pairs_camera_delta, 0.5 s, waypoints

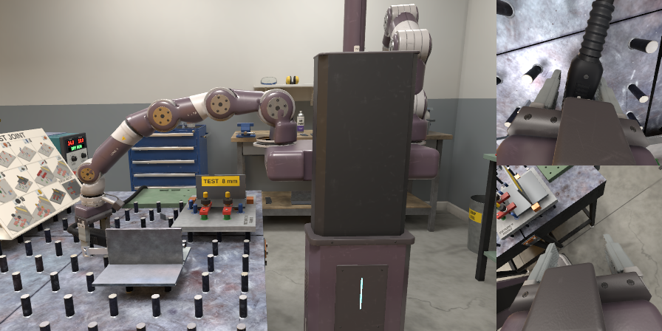R 373 -132 1353, -61 64 47, 47 -18 86, 80. L -472 232 1040, -6 97 25, 43 -20 88, 62. Base. Camera 481, -2 -98 -19

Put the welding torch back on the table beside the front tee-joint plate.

R: position x=+0 y=+0 z=+0 rotation rx=+0.0 ry=+0.0 rz=+0.1 | L: position x=+4 y=-75 z=-15 rotation rx=+0.5 ry=-1.0 rz=+0.0 | base forward=+0 left=+0 turn_left=+0.0
